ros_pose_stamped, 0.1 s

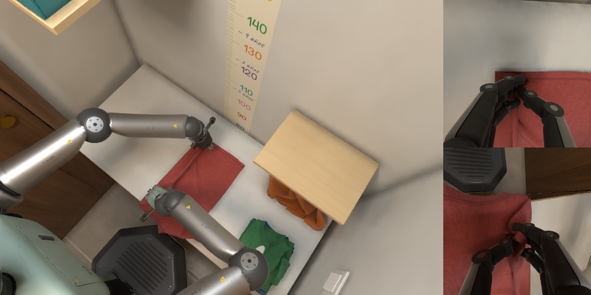R 385 34 48, 0 43 -90, 0 90 43, 0, tips 0 -5 143, 23 1 144, 0 13 148, -23 2 144. L 686 34 34, 19 1 -98, -1 -100 -1, 0, tips 0 9 144, 23 4 144, 0 -8 148, -23 0 145. Base. Camera 372 -292 1176, 28 21 -94, 62 -78 1
right_pose: {position: {x: 0.3853, y: 0.0337, z: 0.0484}, orientation: {x: -0.001, y: -0.975, z: -0.222, w: 0.000}}
right_gripper: {position: 0.0004}
right_thumb: {thumb_x: 0.0000, thumb_y: -0.0051, thumb_z: 0.1426}
right_index: {index_x: 0.0230, index_y: 0.0012, index_z: 0.1436}
right_middle: {middle_x: 0.0000, middle_y: 0.0130, middle_z: 0.1481}
right_ring: {ring_x: -0.0230, ring_y: 0.0017, ring_z: 0.1437}
left_pose: {position: {x: 0.6858, y: 0.0339, z: 0.0342}, orientation: {x: -0.995, y: 0.006, z: -0.097, w: 0.005}}
left_gripper: {position: 0.0000}
left_thumb: {thumb_x: 0.0000, thumb_y: 0.0091, thumb_z: 0.1444}
left_index: {index_x: 0.0230, index_y: 0.0035, index_z: 0.1443}
left_middle: {middle_x: 0.0000, middle_y: -0.0080, middle_z: 0.1483}
left_ring: {ring_x: -0.0230, ring_y: 0.0005, ring_z: 0.1445}
base: {forward: 0.0000, left: 0.0000, turn_left: 0.000}

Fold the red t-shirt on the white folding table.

right_pose: {position: {x: 0.3859, y: 0.0244, z: 0.0419}, orientation: {x: -0.001, y: -0.968, z: -0.249, w: 0.000}}
right_gripper: {position: 0.0000}
right_thumb: {thumb_x: 0.0000, thumb_y: 0.0048, thumb_z: 0.1377}
right_index: {index_x: 0.0230, index_y: 0.0003, index_z: 0.1431}
right_middle: {middle_x: 0.0000, middle_y: 0.0000, middle_z: 0.1435}
right_ring: {ring_x: -0.0230, ring_y: 0.0003, ring_z: 0.1430}
left_pose: {position: {x: 0.6859, y: 0.0340, z: 0.0341}, orientation: {x: -0.995, y: 0.006, z: -0.097, w: 0.005}}
left_gripper: {position: 0.0002}
left_thumb: {thumb_x: 0.0000, thumb_y: -0.0003, thumb_z: 0.1398}
left_index: {index_x: 0.0230, index_y: 0.0037, index_z: 0.1443}
left_middle: {middle_x: 0.0000, middle_y: 0.0027, middle_z: 0.1439}
left_ring: {ring_x: -0.0230, ring_y: 0.0004, ring_z: 0.1446}
